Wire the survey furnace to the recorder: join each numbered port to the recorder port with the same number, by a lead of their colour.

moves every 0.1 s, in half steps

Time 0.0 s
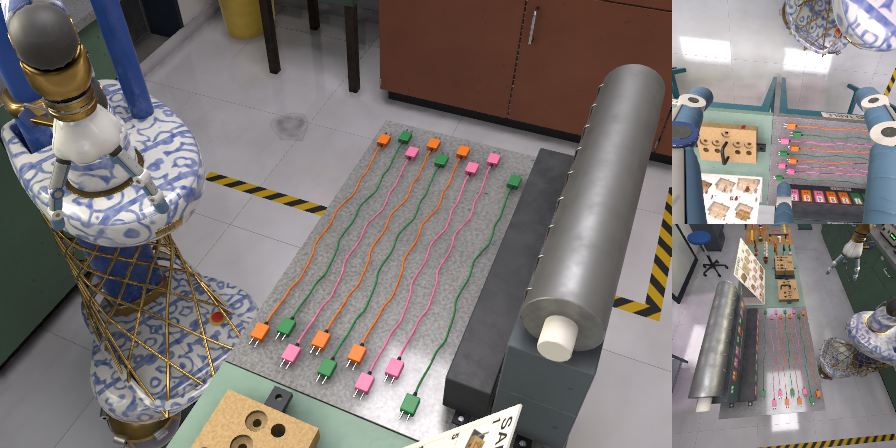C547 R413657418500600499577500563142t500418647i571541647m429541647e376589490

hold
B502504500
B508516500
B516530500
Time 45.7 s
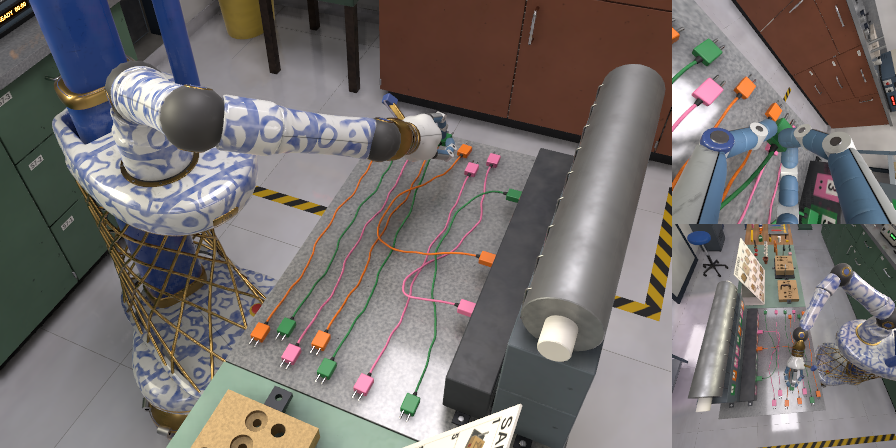C547 R543711505556554563583459462009t500483647i502501640m488514646e442639437

R501476443504554500500t500518490i492495494m519482486
R504496436506554501500
R508508433504554500500
R508514433504554500500t500518491
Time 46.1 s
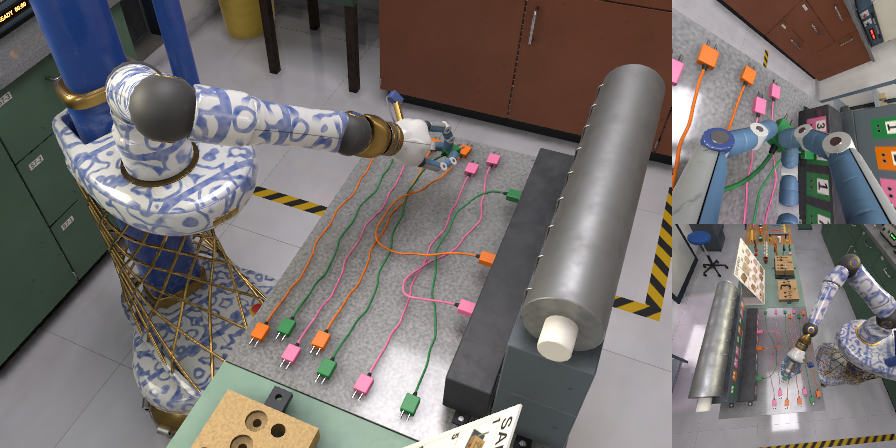C547 R545708491576553539562461432009t500484646i502501640m488514646e434634436

R508514433504554500500
R509514431504554500500e501514494
R510514434503554499500
R510514434503554499500
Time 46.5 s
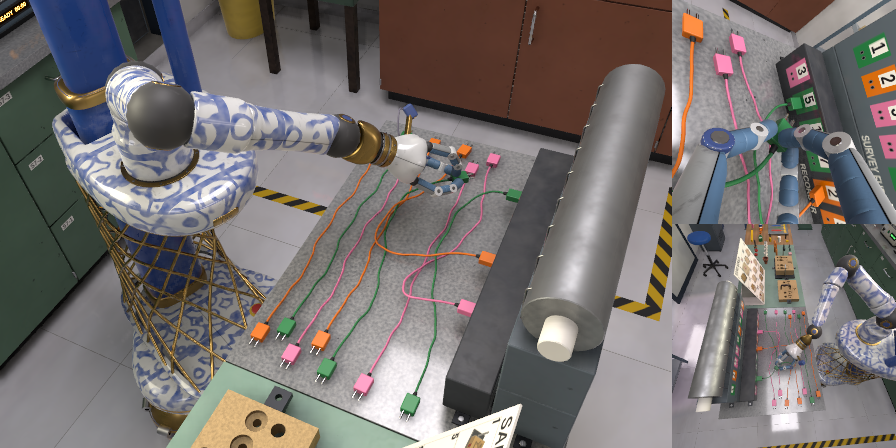C547 R547711476585551508531464412009t500484647i502501640m488514646e434637434

R511512432504554500500
R514516434504554500500
R517520437504552500500
R521528448503546499500
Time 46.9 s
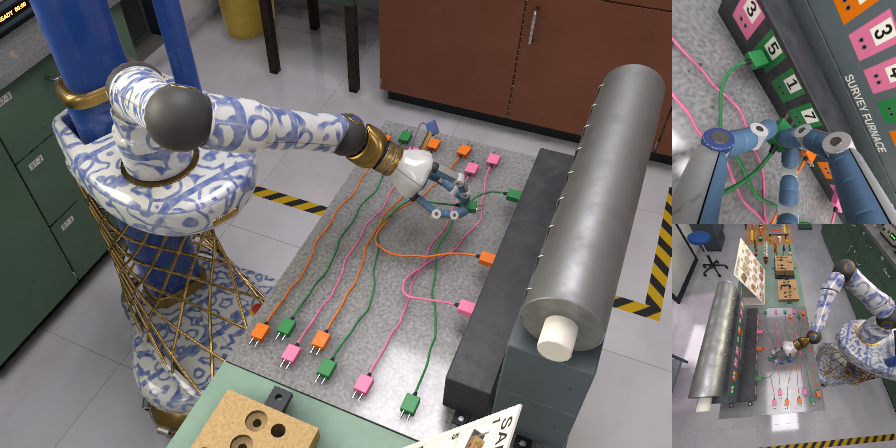C547 R549715461583552478495467406009t500484647i502501640m488514646e440639436

R525538461502536501500
R529538476500524500500e544544510
R527530486500514500500
R520516492
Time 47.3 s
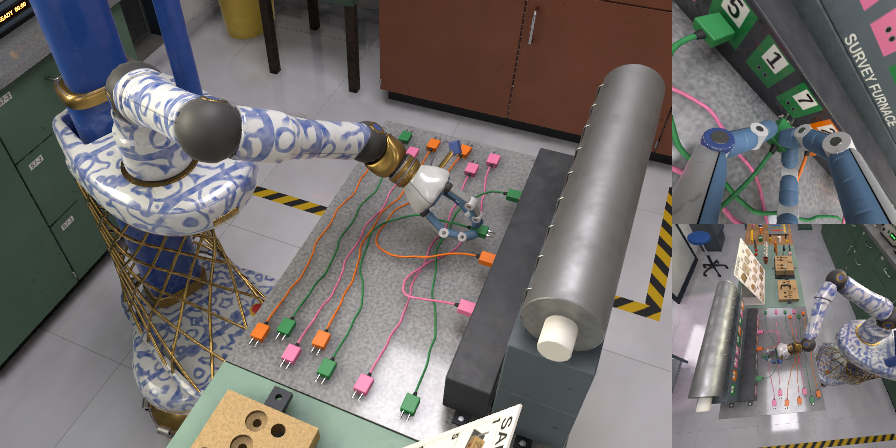C547 R554722454577552463477468408009t500484647i502501640m488514646e448647438

R510506498500502500500
hold
hold
R505502503500500496500
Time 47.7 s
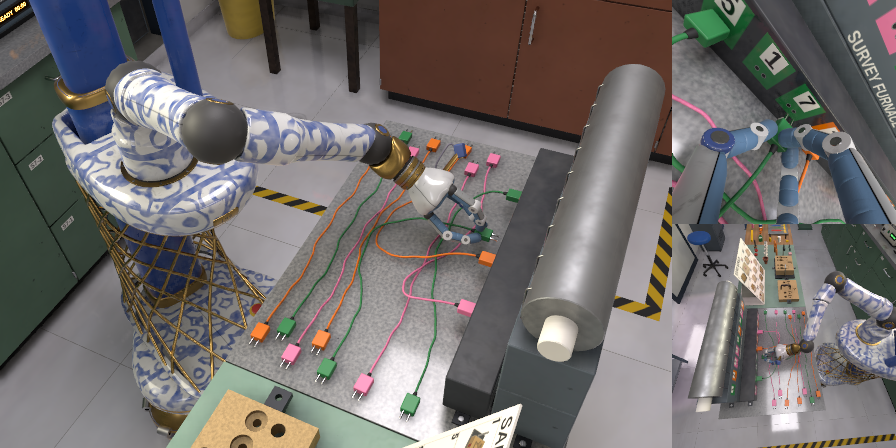C547 R555723453576552462476468408009t500484647i502501640m488514646e449648439

R510504503502498492500
R513504500
R512500497501500498500
R513500495
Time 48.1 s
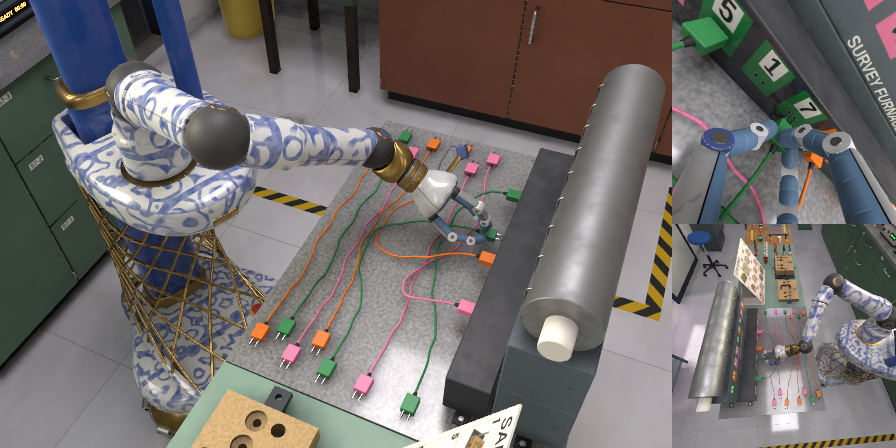C547 R558723453578550463475470408009t500484647i502501640m488514646e450650439

R512500494
R510500494
R512498493
R514500494
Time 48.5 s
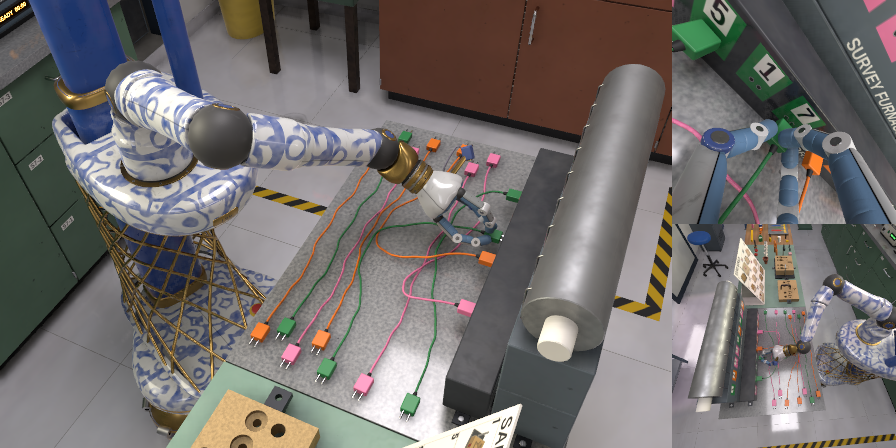C547 R560723452578550463475470408009t500484647i502501640m488514646e451651439

R514500494
R514500494
R515500492i493496496
R515500492
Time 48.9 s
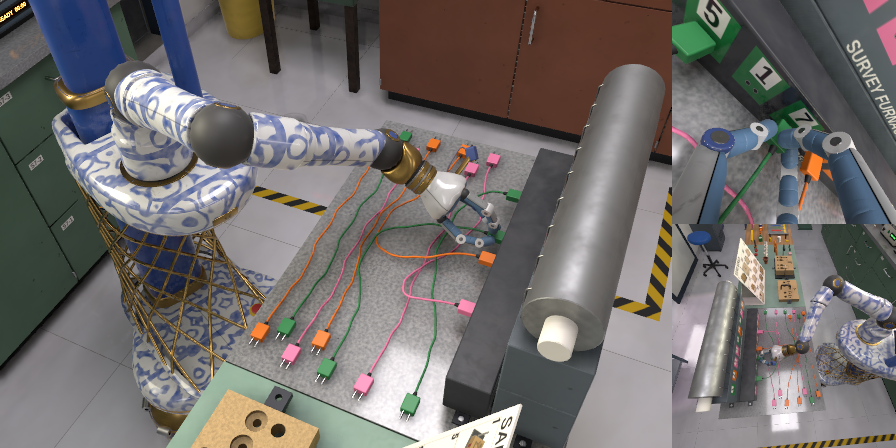C547 R561723452578550463475470408009t500484647i502501639m488514646e452651440

R514500494
R514500494
R515500492
hold
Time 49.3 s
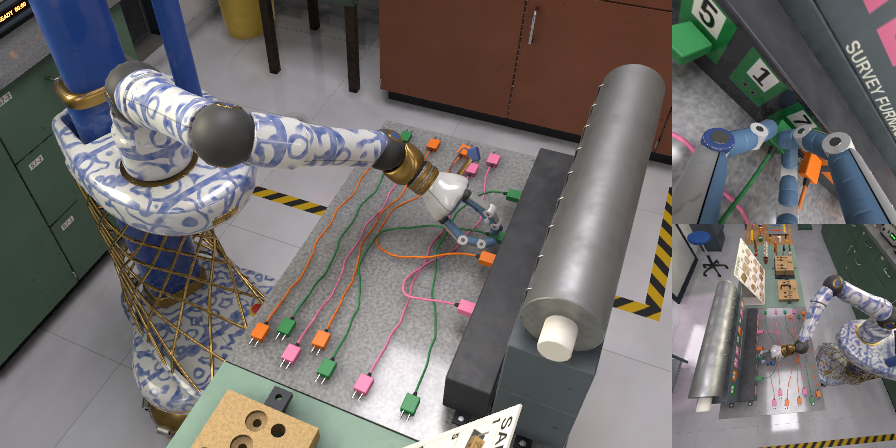C547 R562723451578550463475470408008t500484646i501501639m487514646e452651440

hold
R508502497t500514494i495497497m516487491
R503502499t500505498i499499499m505495497
R503502499t500499500i501500500m499500500
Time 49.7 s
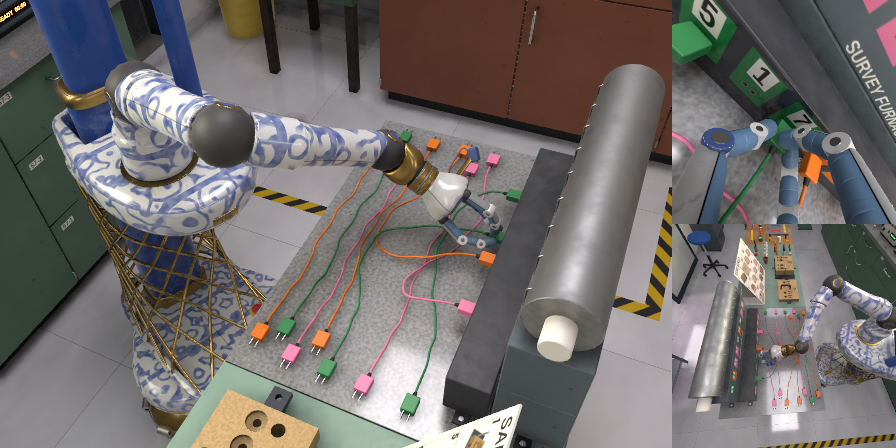C547 R562723451578550463475470408009t500483647i501501639m487515646e452651440

R503500499t500499500i501501500m499500500
Rt500498500i502501500m498500500
R502500501t500498500m498500500
R499500502t500495499i508505502m494501500
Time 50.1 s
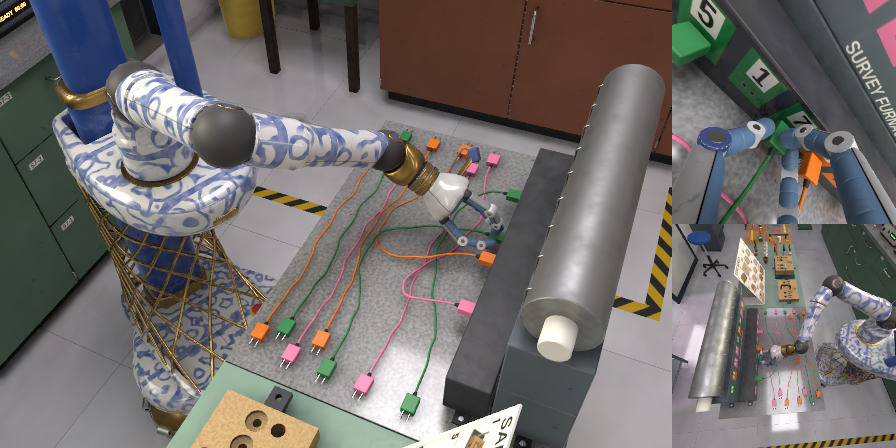C547 R562723451578550463475470408014t500480647i503502639m485516646e452651440

R495498502t500493500i514508505m491500500
R482494509t500495500i515508506m491499500
R465486517500502500500i512506505m496498500
R443470521501512503500i507504503m500497500e483470498
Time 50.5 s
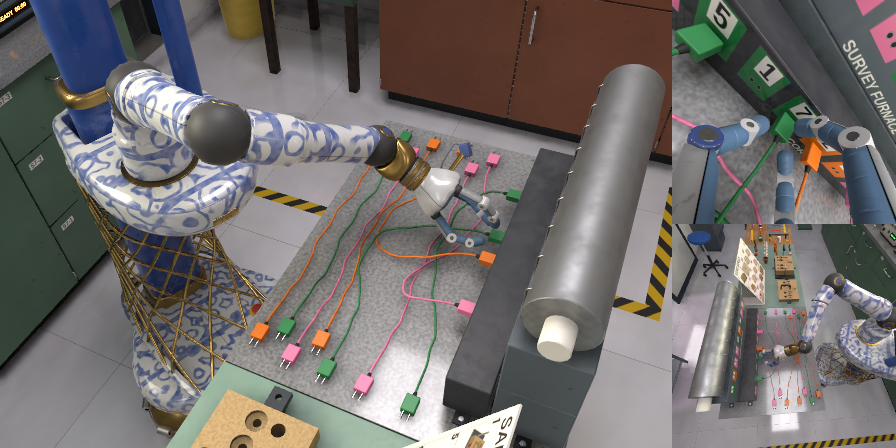C547 R557721454578550462474470408033t500475647i518511645m477515646e451649439

R427456518501526503500i504503502
R419464497502540505500
R417478469501550507500i502501500
R419490452501556507500i501500500e502484510
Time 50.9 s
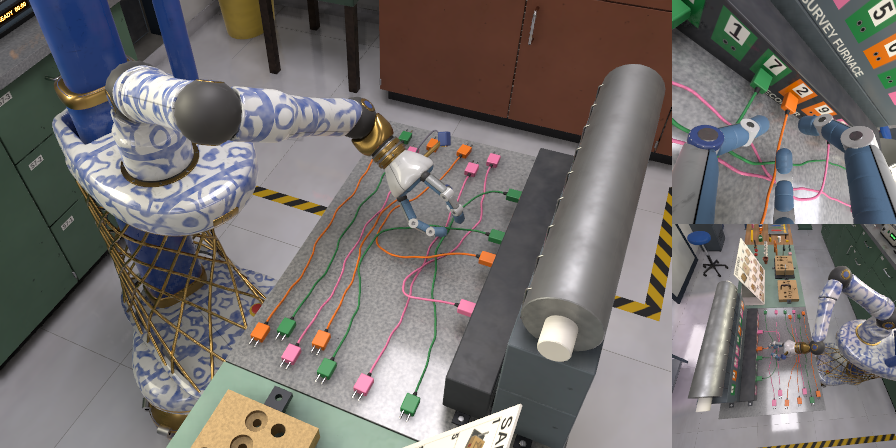C547 R539715451562553442449470419034t500475647i521513646m478513646e448641441

R419494448500558509500i501500500e504494506
R421496447502558510500e503498504
R422496445502558510500e500498500
R420496444503558508500e499502497
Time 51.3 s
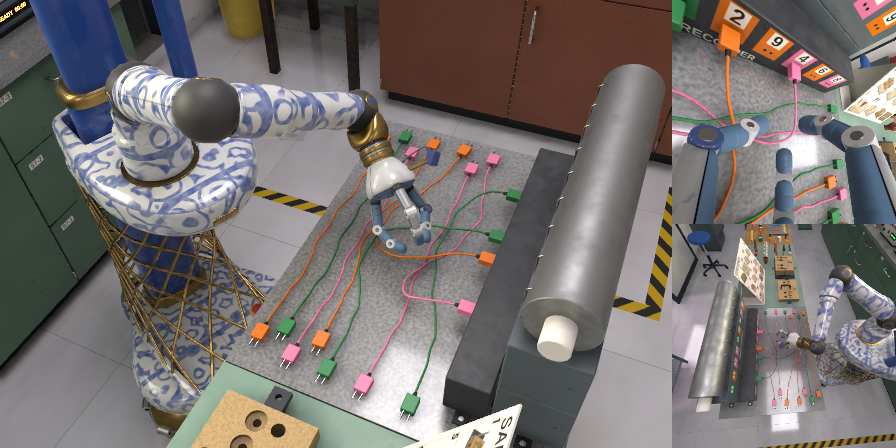C547 R522714439531557424423468445035t500475647i522513646m478513646e448640441

R420496444501558507500e497504496
R419498443500558509500e496492503
R420496444502558510500e497478510
R422496445503558508500e496470513
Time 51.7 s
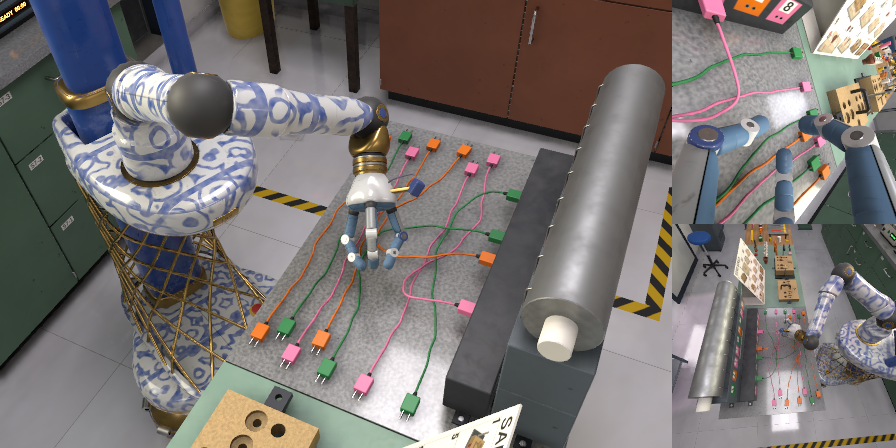C547 R504713427496559419409464478035t500475647i522513646m478513646e446638441

R425500444501556507500e498472517
R435512446501550507500e502488510
R446526454501540507500e505510498
R467538467502526505500
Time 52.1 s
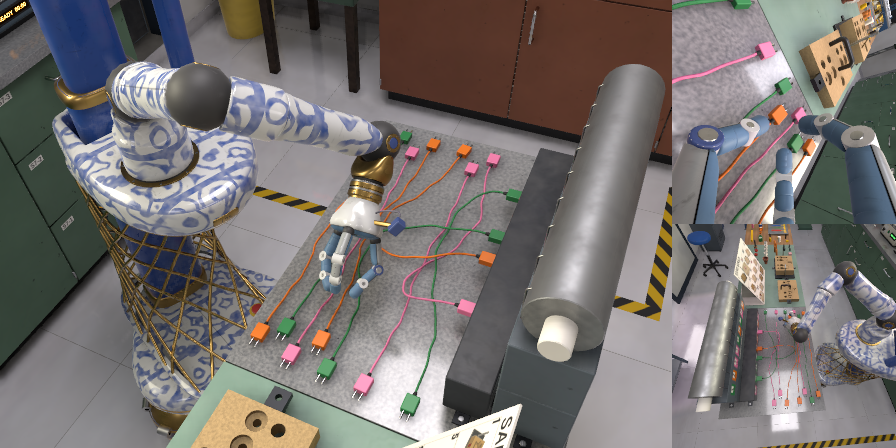C547 R490717417468559426409460508035t500475647i522513646m478513646e446635443

R484540479501516503500
R494524488
R499508497
R500500500
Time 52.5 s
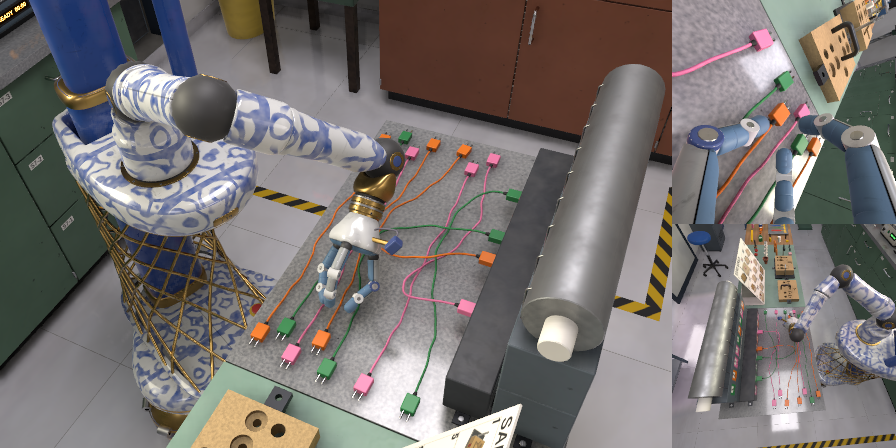C547 R489722415464559427409459512035t500475647i522513646m478513646e447639441

hold
R497502496
R488510483498498499500
R478522467497496501500
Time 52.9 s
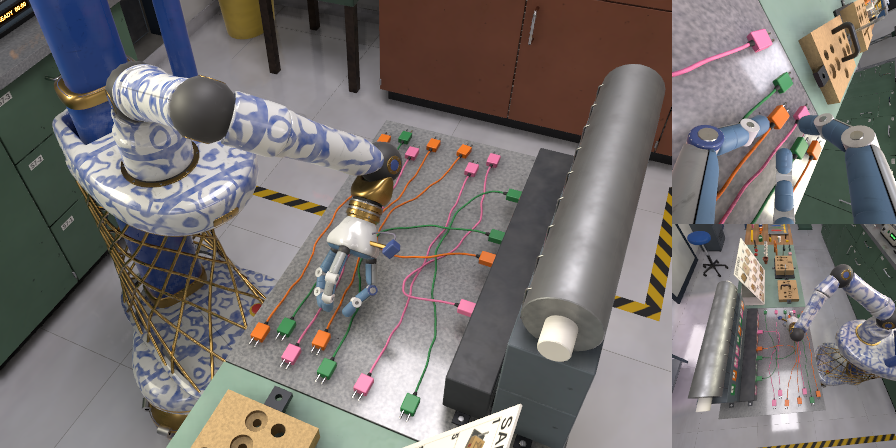C547 R488723413465558427409460511035t500475647i522513646m478513646e447639441

R473530458496496503500
R475532459496496503500
R483530472
R490526484
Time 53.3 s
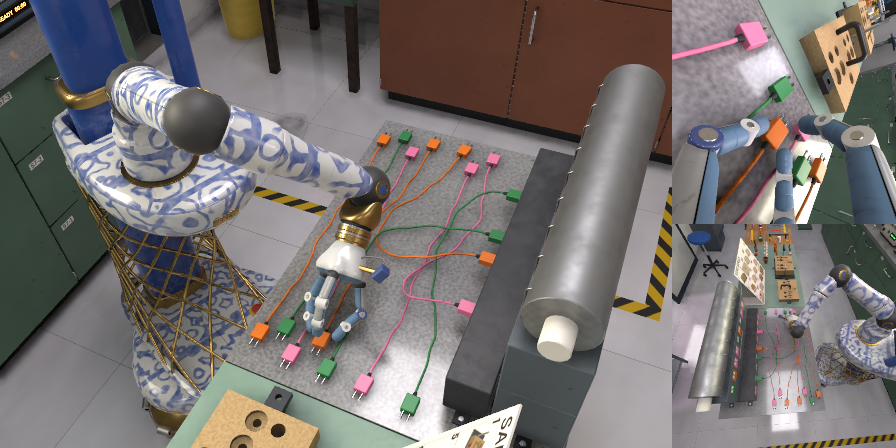C547 R483730405466556425410458510035t500475647i522513646m478513646e444642438

R496516494
hold
Rt500502500i498499500m501498500
Rt500508500i493496500m506495500
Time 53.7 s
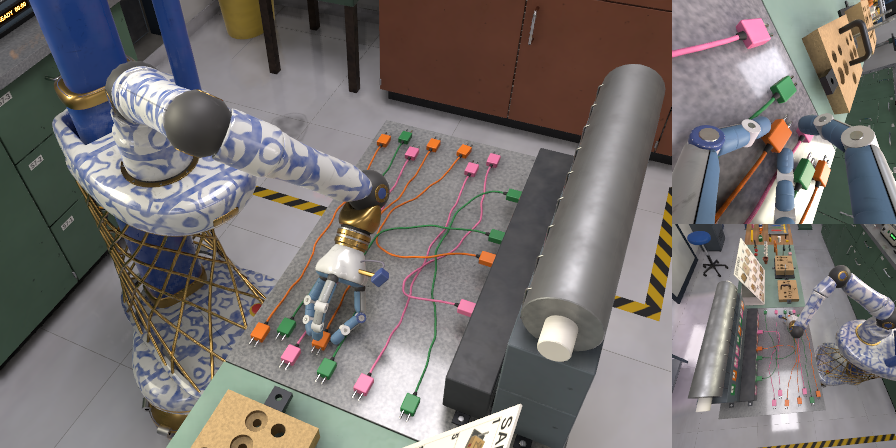C547 R483731405466556425410459510032t500477646i521512647m480513646e444643437

Rt500510500i490494500m509493500
Rt500502500i496498499m503497499
Rt500510496i488493494m512491494
Rt500517492i482489489m521485488
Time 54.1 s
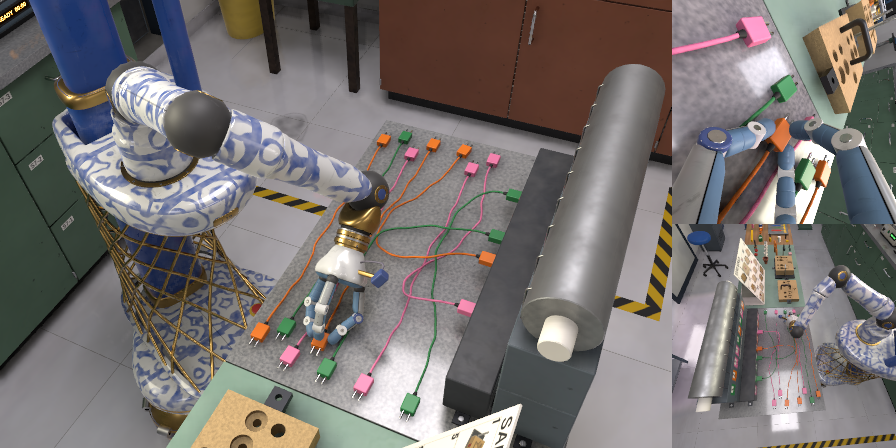C547 R483731405466556425410458510017t500482647i510506644m485513646e444643437

Rt500520490i481489488m523484486
Rt500518491i488493493m520483487
Ri492496495
Rt500513494i498500500m512486492
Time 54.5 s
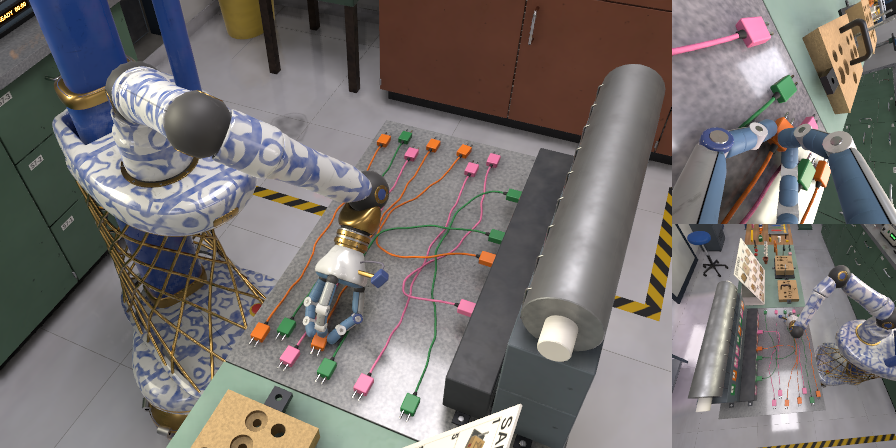C547 R483731405466556425410458510009t500483646i502501640m488514646e444643437

hold
R500496500
R501478503498498499500i498499499e492490498
R503452508498496499500
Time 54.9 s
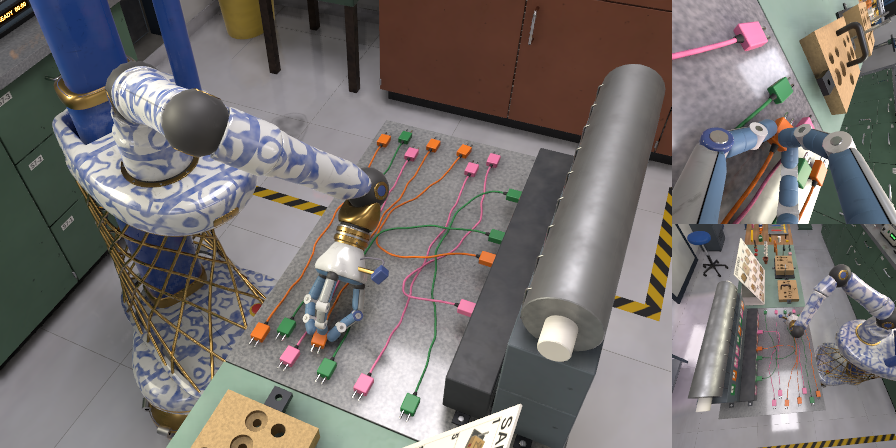C547 R483728405466556424409459510010t500483646i503501640m488514646e444642437

R506420516501484498500
R510398520501468498500
R523408526500456496500e446416525
R543436532500450496500t500514493i496498498m514484490e456442519
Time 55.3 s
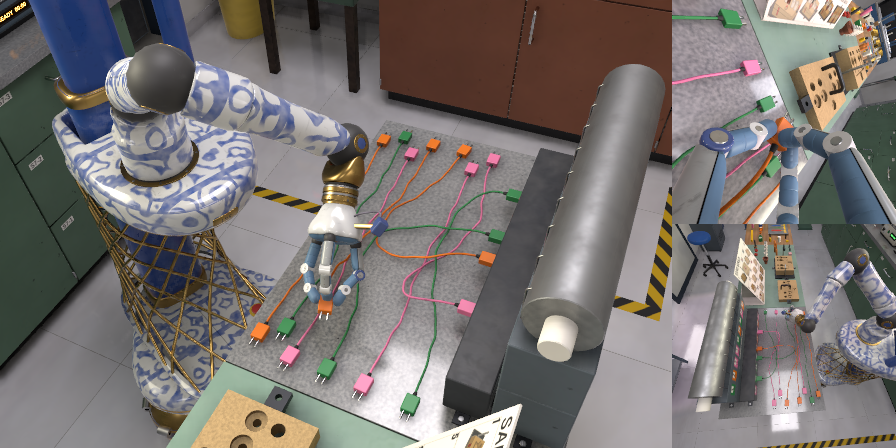C547 R488710410488557418409461487010t500483646i503501640m488514646e435626441

R562470532501446494500t500516492i494497496m516483488
R571494532499446493500t500514493i496498498m514484490
R577508533499446493500t500516492i494497496m516483488
R581516534501444494500t500518491i493496495m518482487
